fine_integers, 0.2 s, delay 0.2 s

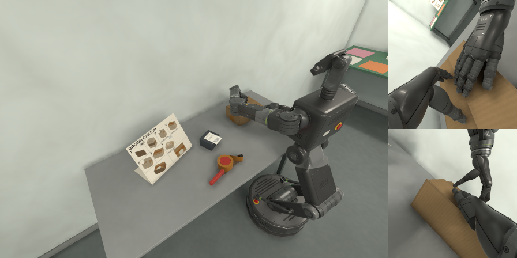R 498 -21 857, 38 16 -91, 85 32 42, 28, tips 55 104 74, 27 144 97, 4 151 104, -18 144 98, -39 123 85. L 600 -6 919, 22 0 -98, -4 100 -1, 96, tips 15 13 123, 21 -97 126, 4 -107 125, -13 -106 121, -29 -105 102. Base. Camera -394 950 1876, 67 -32 -67, -50 -86 -8
49759,-2116,85719,16331,23563,5297,2819,5536,10410,7430,2678,14355,9700,424,15104,10388,-1768,14388,9840,-3946,12275,8540,60043,-576,91874,-580,29180,-107,9600,1458,1253,12287,2063,-9735,12616,363,-10669,12481,-1302,-10621,12117,-2851,-10464,10208,0,0,0

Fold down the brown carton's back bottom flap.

49915,-2113,84653,16385,23614,5237,2892,5520,10386,7430,2697,14536,9508,406,15158,10452,-1769,14465,9764,-3938,12274,8544,60142,-537,91423,-613,29174,119,9600,1491,1177,12356,2074,-9801,12603,436,-10630,12486,-1297,-10627,12112,-2834,-10405,10281,4,-1,-2
